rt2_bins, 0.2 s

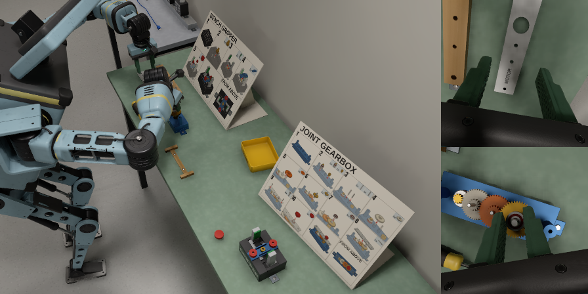R 548 -36 86, 29 26 -92, 65 -76 -1, 21. L 485 237 85, 0 0 -100, -98 -20 0, 52. Base. Camera 358 -1254 1184, 20 65 -74, 96 -29 0

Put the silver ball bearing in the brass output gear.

0 128 128 125 128 128 128 255 128 128 128 128 128 128 135 128 128 128
